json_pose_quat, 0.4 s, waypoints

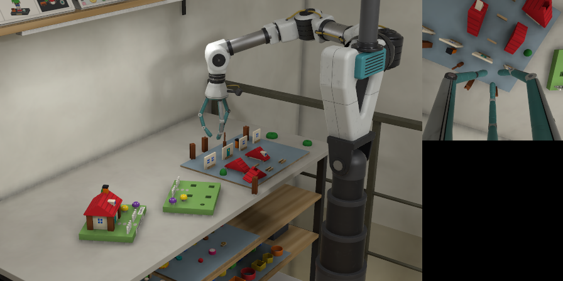R 585 -50 111, 1 0 -100, 0 100 0, 29, tips 0 -21 199, 18 11 200, -19 11 200. Base. Camera -922 1676 1001, 62 -69 -37, -75 -66 0
{"arm": {"position": [0.585, -0.050, 0.111], "rotation": [0.004, 0.001, 1.000, 0.000], "gripper": 0.029, "thumb": [0.000, -0.021, 0.199], "index": [0.018, 0.011, 0.200], "middle": [-0.019, 0.011, 0.200]}, "base": [0.000, 0.000, 0.000]}

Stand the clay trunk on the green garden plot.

{"arm": {"position": [0.635, -0.155, 0.090], "rotation": [0.000, 0.001, 1.000, 0.001], "gripper": 0.030}}
